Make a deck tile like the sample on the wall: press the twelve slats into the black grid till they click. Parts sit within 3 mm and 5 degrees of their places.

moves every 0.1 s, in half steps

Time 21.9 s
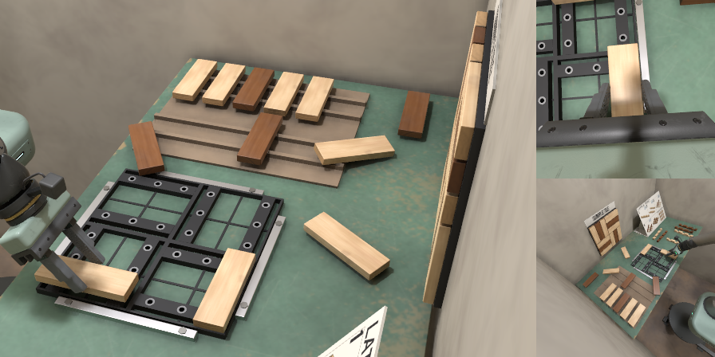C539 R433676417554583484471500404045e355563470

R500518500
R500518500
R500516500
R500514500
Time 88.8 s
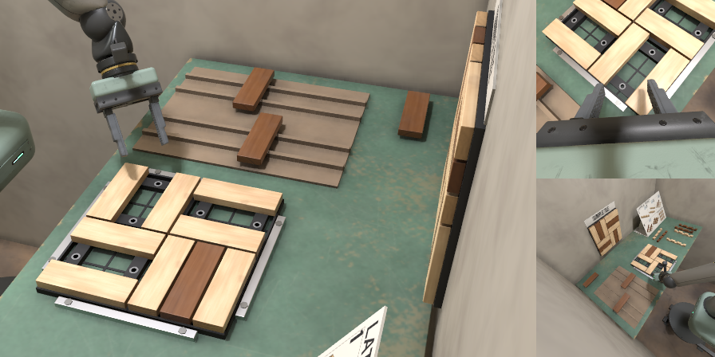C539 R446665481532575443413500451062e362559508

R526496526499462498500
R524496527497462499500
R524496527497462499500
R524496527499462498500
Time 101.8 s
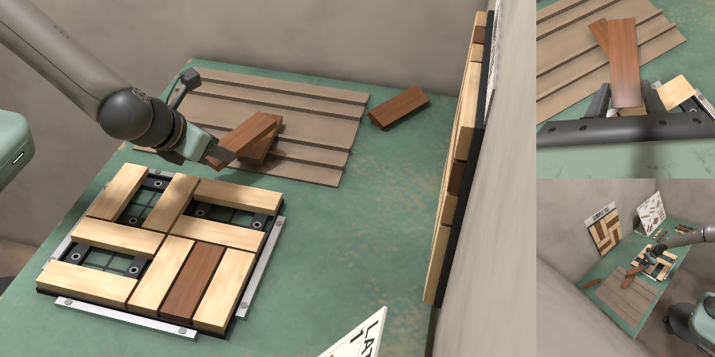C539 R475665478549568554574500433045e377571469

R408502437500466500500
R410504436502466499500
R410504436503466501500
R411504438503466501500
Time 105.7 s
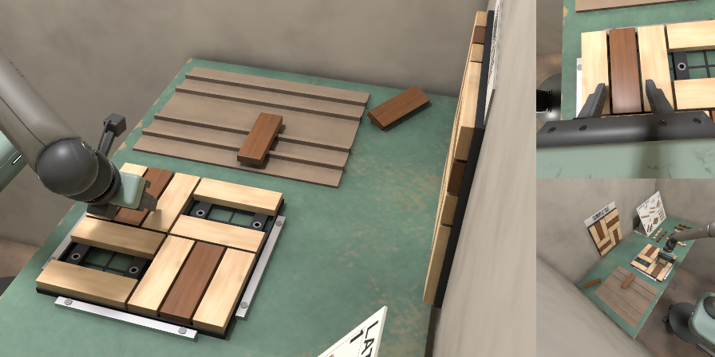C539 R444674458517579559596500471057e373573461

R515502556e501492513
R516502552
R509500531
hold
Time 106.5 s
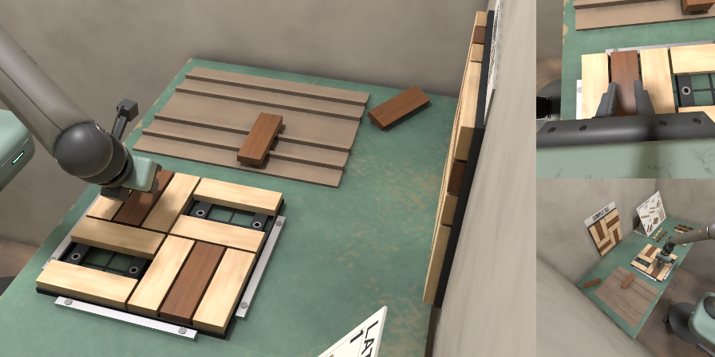C539 R446674467518578560596500472024e373571464

hold
R500502500
R500510500
R500516500
R500518500
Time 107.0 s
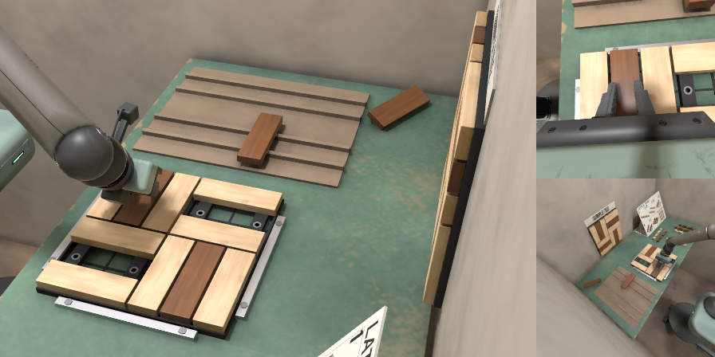C539 R446676467518578560596500472024e374572463

R500516500
R500516500
hold
hold
R500502500
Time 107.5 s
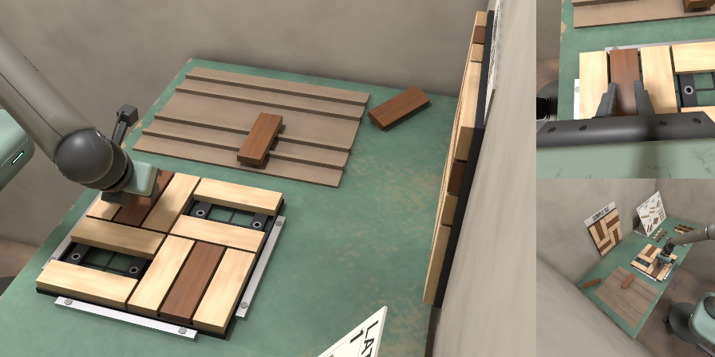C539 R446676467518578560596500472024e374572462

R502486499498500501539
R508464499498502501500
R521448504501506502500
R552458521506514504500
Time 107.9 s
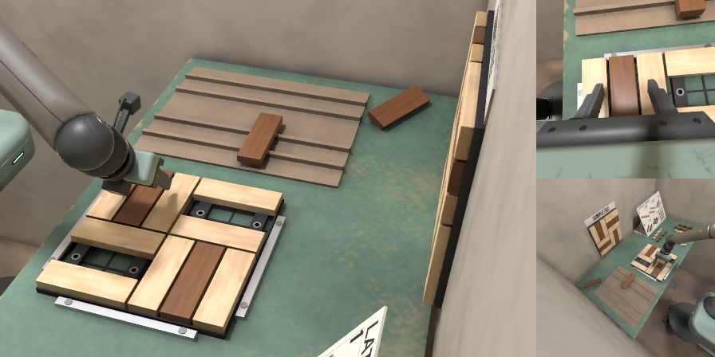C539 R448670468519578560595501469063e372570465

R579476538510520504500
R594490547512522503500
R596494551512522503500
R596496552512524503500
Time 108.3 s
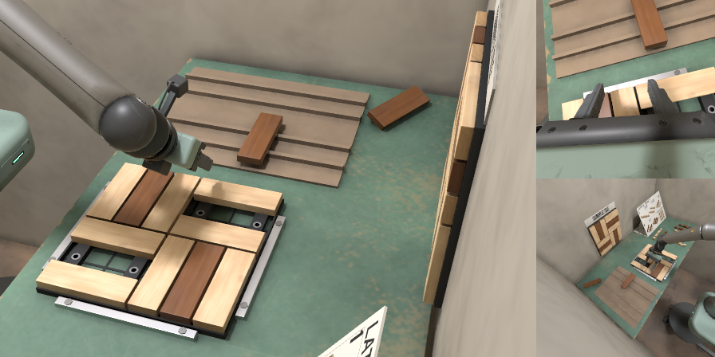C539 R468666477525574563589507455063e381574466

R596496552512524503500
R596496551512524503500
R596496551512526502500
R597494550513526501500
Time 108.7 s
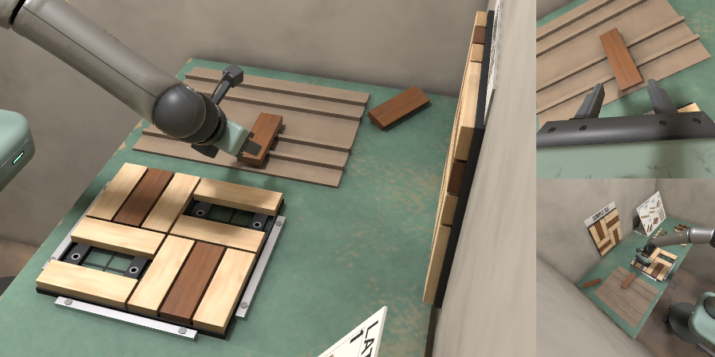C539 R489665489535569564579515441063e391580468

R597494550513526501500
R598496552513526499500
R596496552513526499500
R596496551513526499500e545540518
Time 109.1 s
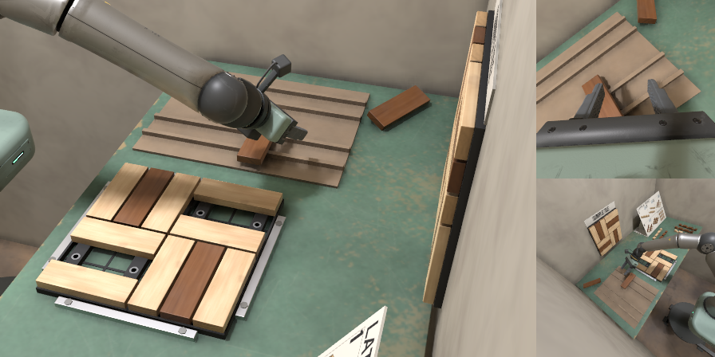C539 R510664500546563563567522429063e402588473

R596496551512526497500
R597496550512526497500
R596498551512526497500
R592506548512526497500
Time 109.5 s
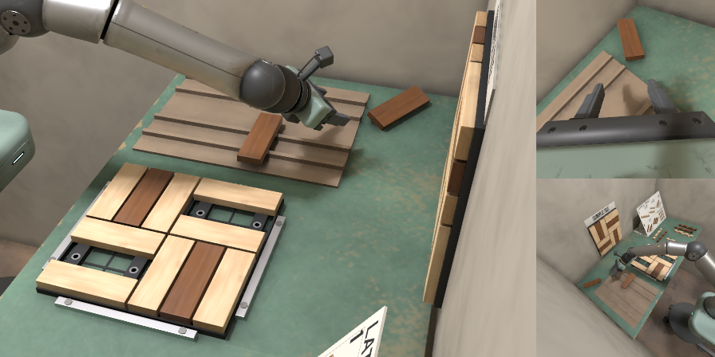C539 R531663511558557558552529420063e412598480

R585512546511526495500
R572516541509522496500
R555514531507518497500
R530510515
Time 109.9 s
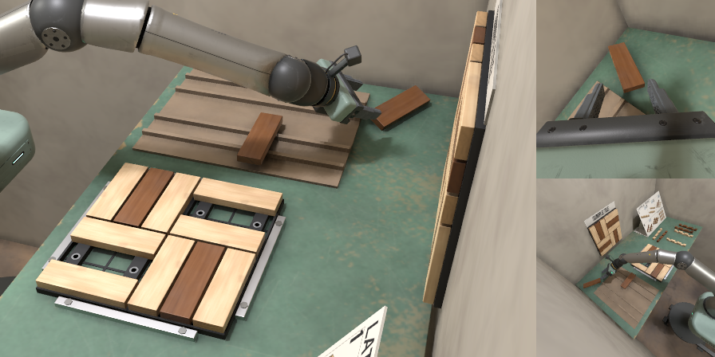C539 R547666521568552552540534415063e421608488

R510502504
hold
hold
R530512513501502497500
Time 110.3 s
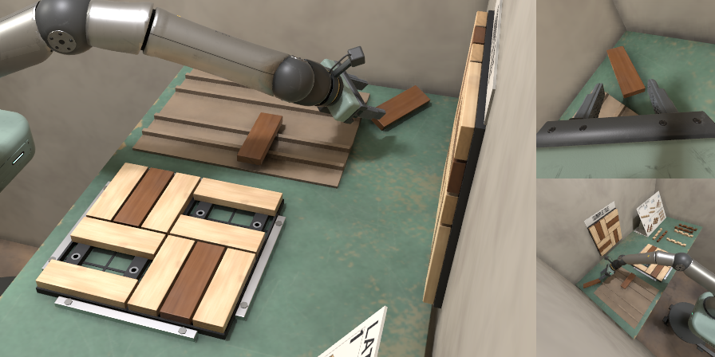C539 R548666521569551552539534414063e421609489

R556522530500504496500
R561536541
R551534537500502496500
R529538527
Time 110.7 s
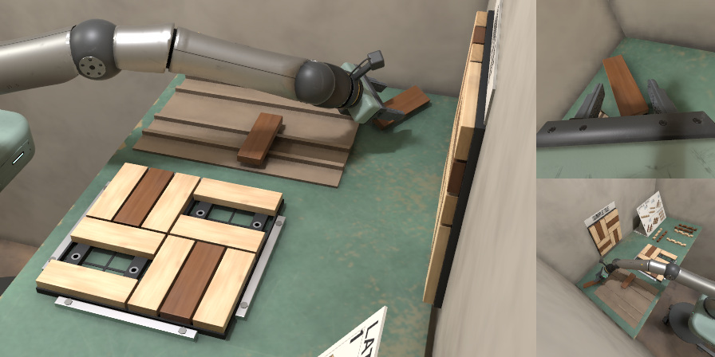C539 R560673528571549551538533414063e429628498

R505536517
R499520507
R499512503500502500500
hold
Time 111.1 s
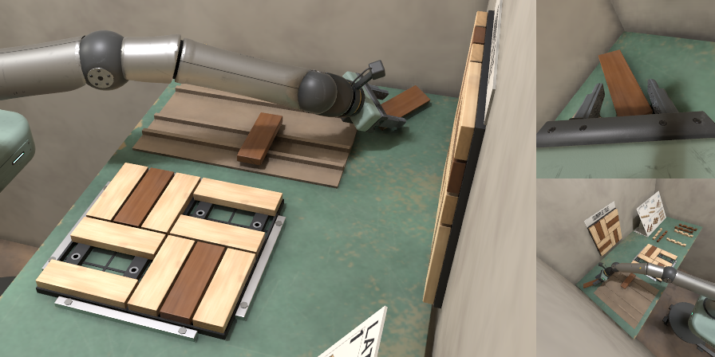C539 R560678531572549550538533414063e430632499

hold
hold
R500500500500500500460
R501500502500500500460
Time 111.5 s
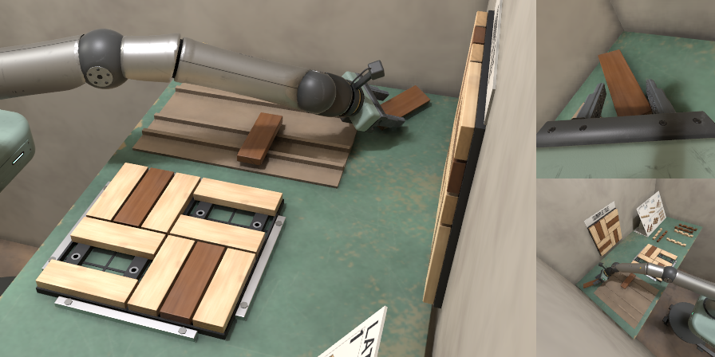C539 R560678531572549550537533413047e430631499

R501500502500500500460
R500502500500500500490
R500494500500500500490
R500478500500500500490
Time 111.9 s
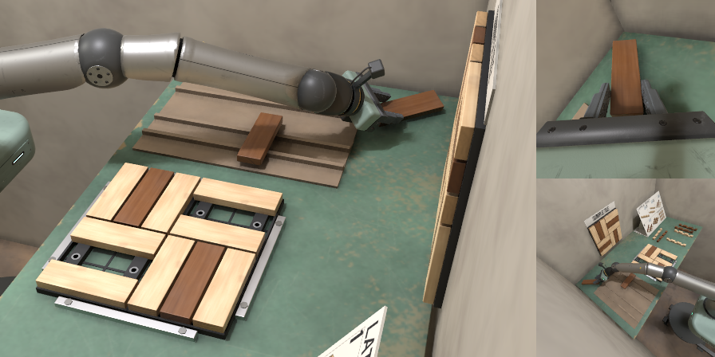C539 R560677531572549550537533413045e430631499

R500456500
R500440500
R500448500
R500476500
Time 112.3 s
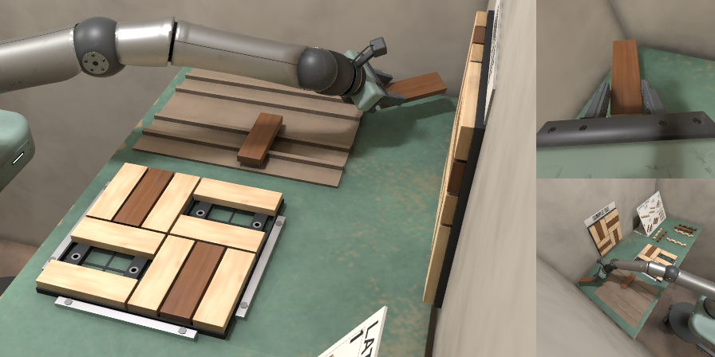C539 R560666531572549550537533413045e429626500

R500496500
hold
hold
R481498482498508501500
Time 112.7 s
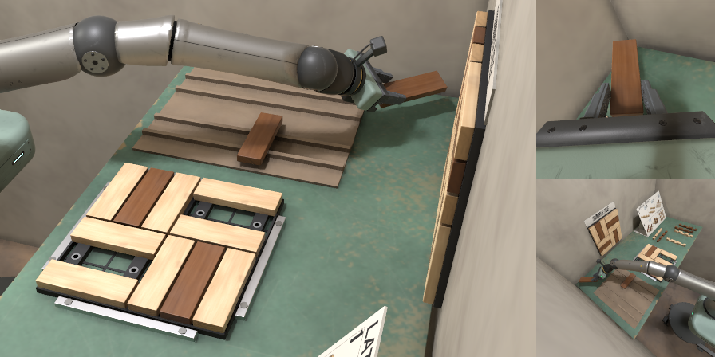C539 R560667530572549549537533413045e428626500

R460498463494518502500e464400472
R439494450493526503500
R431500445490530507500
R426498438491530508500
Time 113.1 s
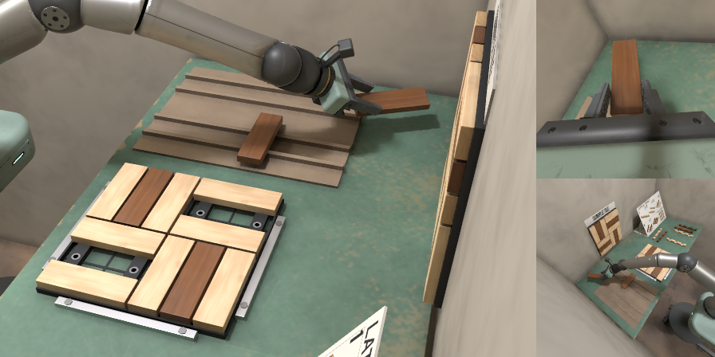C539 R547666519579553530517528406045e418603494

R425500436491530508500
R425502436491530508500
R425500436492528506500
R426500434492526506500
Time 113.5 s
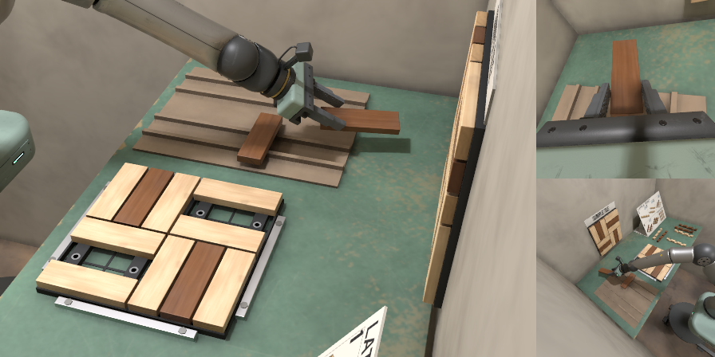C539 R530666505581558509495522403045e406587491

R426500434492524506500
R428498437493520505500
R426500434493518503500
R427500436493516503500
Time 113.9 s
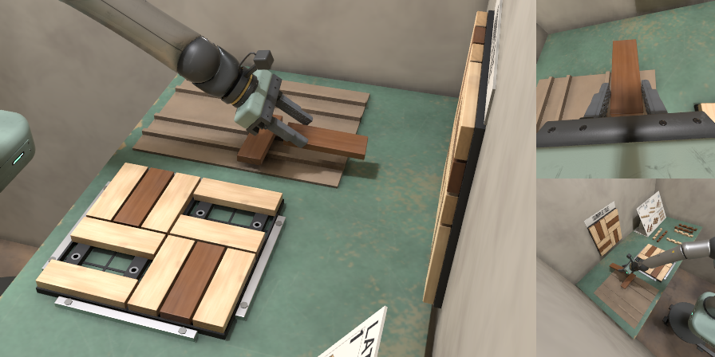C539 R513665491579561493480516403045e395577487

R428500437492512501500
R427500436492510501500
R427500436491508499500
R426498438490504498500
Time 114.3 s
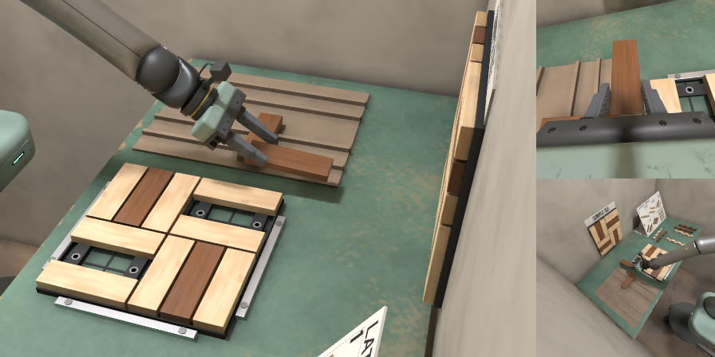C539 R497665477578560484473509404045e384571480

R425498436492502497500
R425498436492500497500
R428500437490500498500
R432506442490498498500e451494456
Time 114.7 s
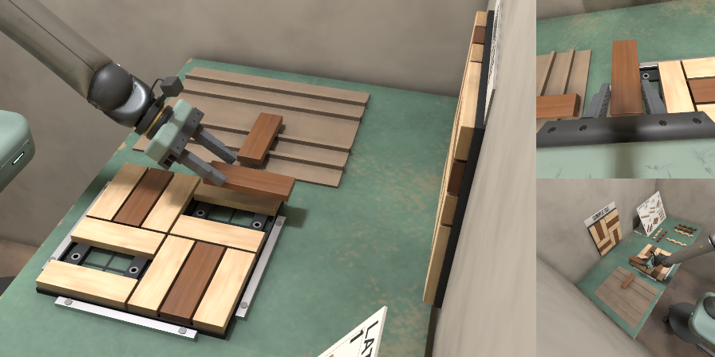C539 R480665463580557479473503404045e371567473

R440516452492498497500e457506440
R462526466495500498500e479518440
R485532485497502499500e501524452
R498522494e508516473
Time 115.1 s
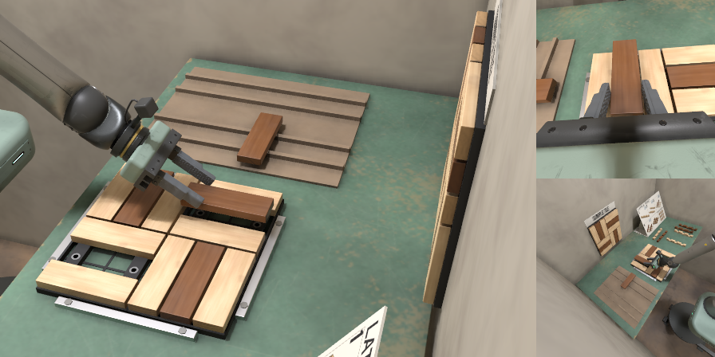C539 R473670457580555477473500404045e366570461

R500508500
hold
hold
R498510501499500498500
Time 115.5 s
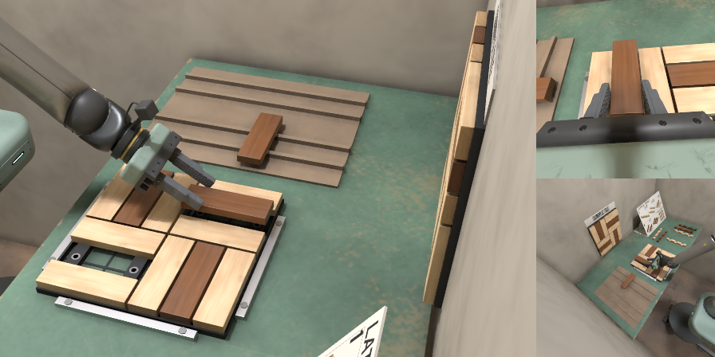C539 R473671457581555477473500404045e367571460

R497520499498500496500e508520468
R499522498e507524465
R499518498e505520472
R501514502e506514482
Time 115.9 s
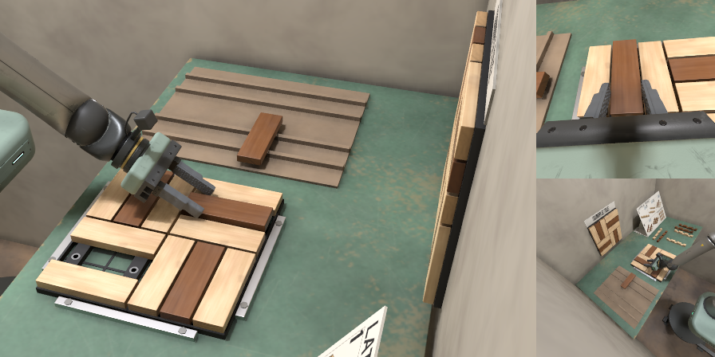C539 R473675457581554477473500404045e368575454

R500512500e506510489
Re502504495
hold
hold
R498502501
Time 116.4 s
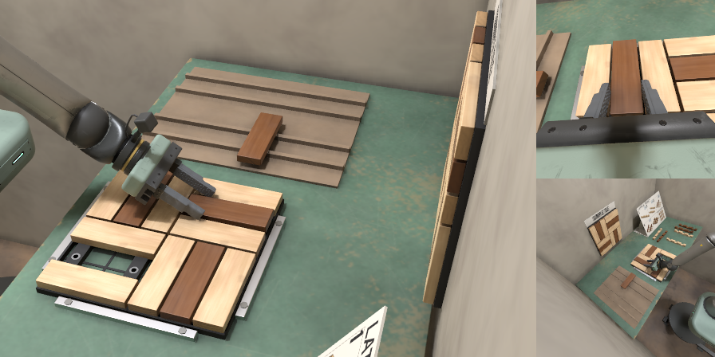C539 R473676457582553477473500404045e369576452

R498498501501500502515e494500496
R498498501501500502512e495502493
hold
hold
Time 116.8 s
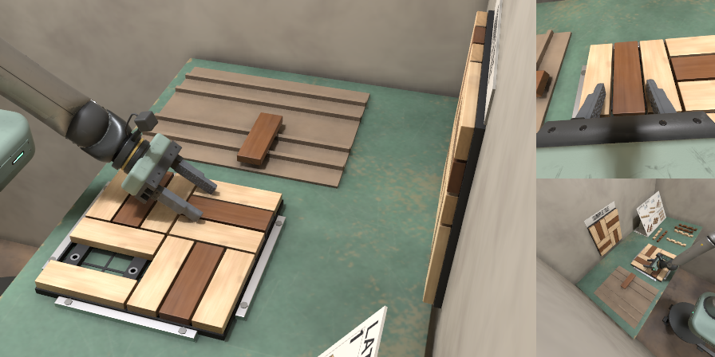C539 R473676457581554477473500404060e368576451

R499498498
R500492500
R504486498
R519490494
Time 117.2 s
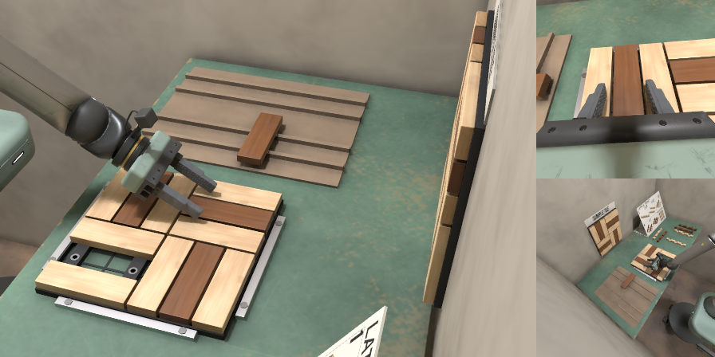C539 R474674457581554477473500404057e368575452

R537496489
R545500487
R541502489
R525502493
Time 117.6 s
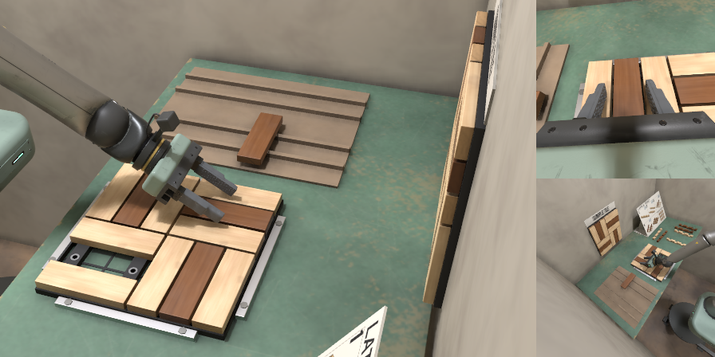C539 R483674454581554477473500404057e372578452

R508500499
hold
R500500500500500500467
R500500500
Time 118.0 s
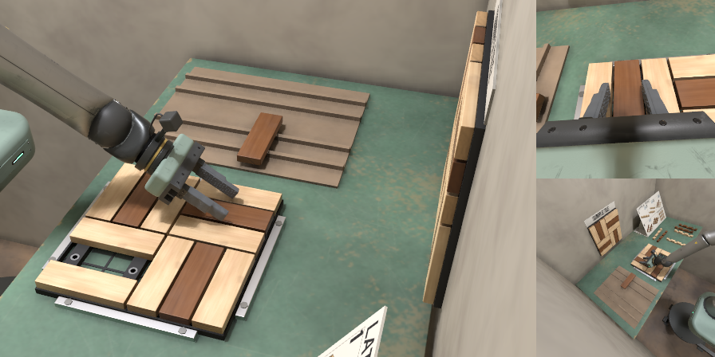C539 R483674454581554477473500404031e373578452

hold
hold
R500502500
R500508500
R500516500
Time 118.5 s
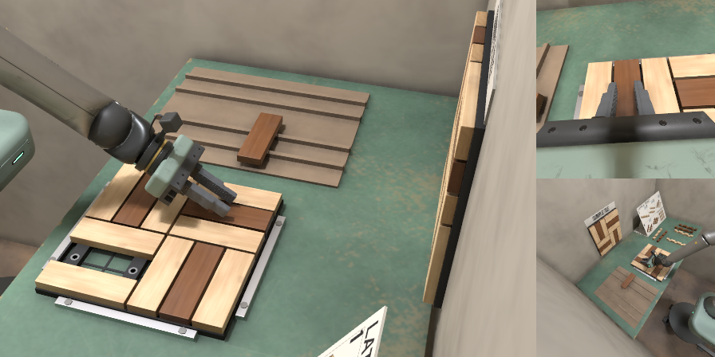C539 R483675454581554477473500404024e373579451

R500518500
R500516500
R500516500
hold
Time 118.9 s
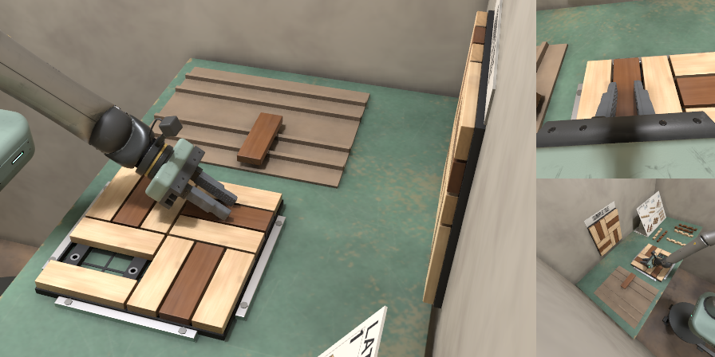C539 R483676454582552477473500404024e374580450

hold
R498502501
R498488501502498504538
R495468504500494504500
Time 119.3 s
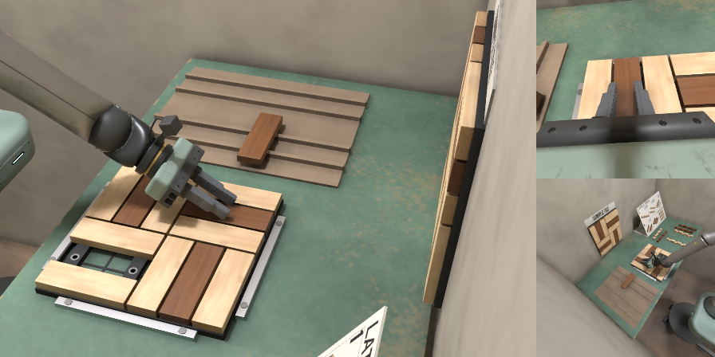C539 R483675454582553478473500404028e373579451

R491456510500490504500e464472518
R493462520501480506500e459486491
R500472526501470508500e464500476
R507478532501464508500e473504477
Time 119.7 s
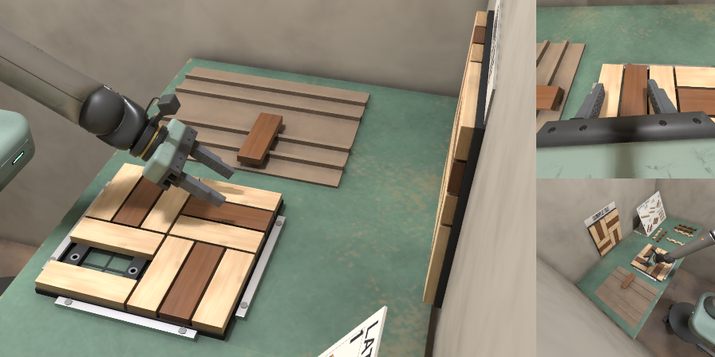C539 R482667458581557490488499401062e366576451

R508484534501464508500e485506485
R510486535501464508500e497500497
R510488535499464509500
R509490537499464509500
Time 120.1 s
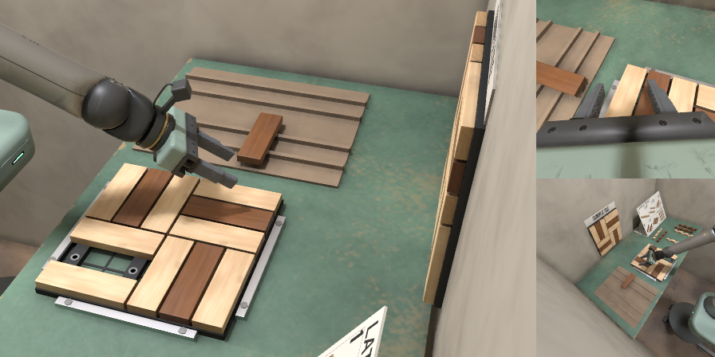C539 R484664466577563512515499401062e365575451

R509490537499464509500e522488532
R510492535497464508500e530486544
R512488538497464508500
R510490535497464508500
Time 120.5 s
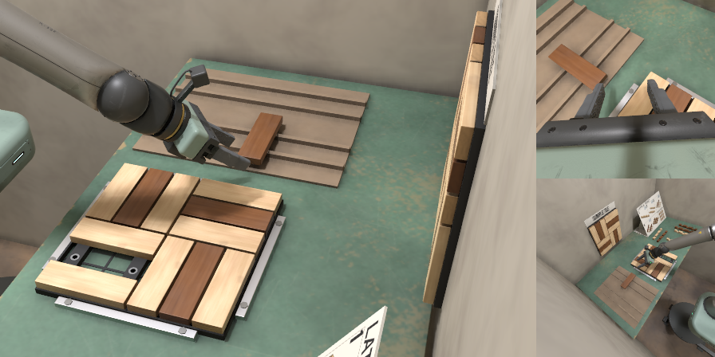C539 R486661474567568531542500409062e370573458

R509492535495464509500e534500529
R509494535495466509500e539500536
R510494539496466506500e539504529
R509498537494464507500e539510525
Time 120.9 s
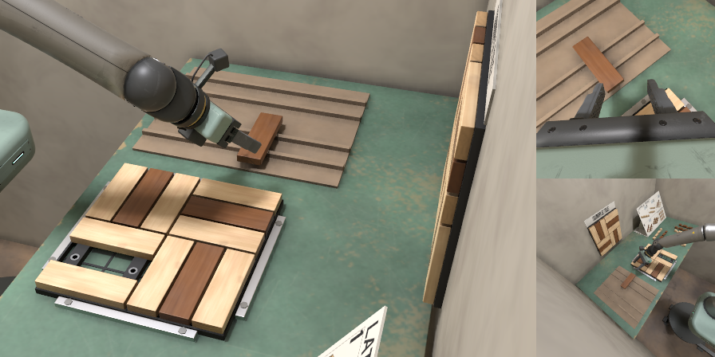C539 R488660482553572545565500424062e378574465

R509500537494464507500e542512528
R509502537493466505500e544512531
R509506535493466505500e545514533
R507512536493464505500e546520532
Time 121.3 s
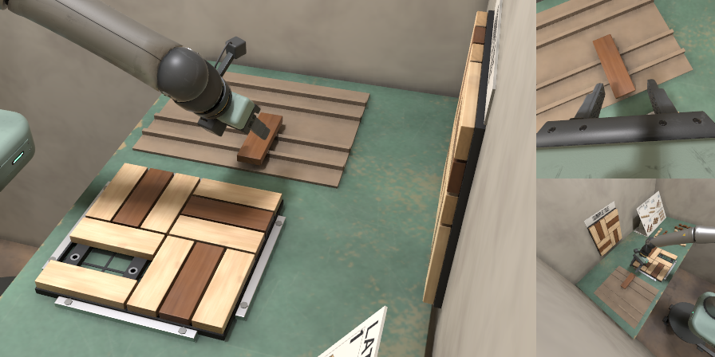C539 R490660491536577553583500444062e388576471

R507514536491464504500e545522535
R508516534491466504500e546524537
R507516532493468503500e543524534
R503512518496480502500e526514521
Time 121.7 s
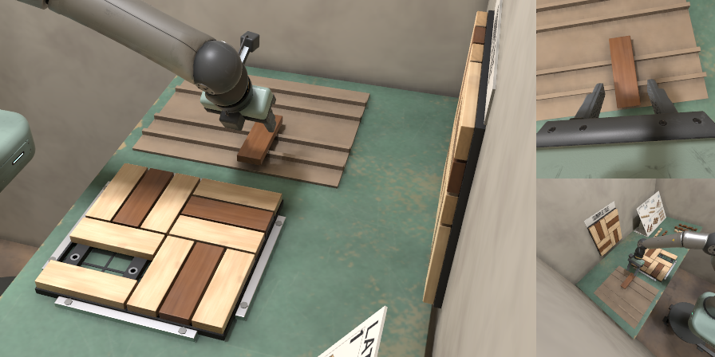C539 R492664498519581556595500468062e398582479

hold
hold
hold
R507520521500500500500
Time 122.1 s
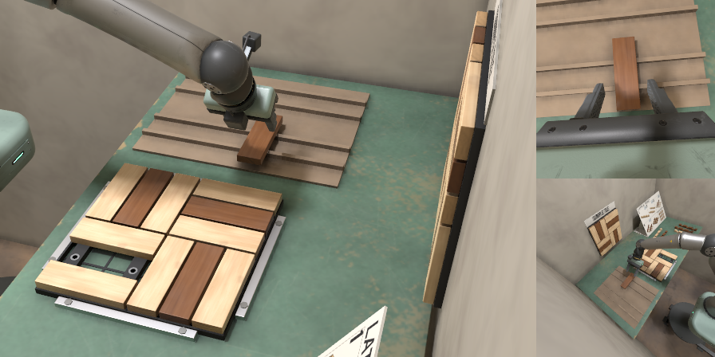C539 R492664499517581556596500471062e399582480

R513540540
R514546544
R510538533
R508532523
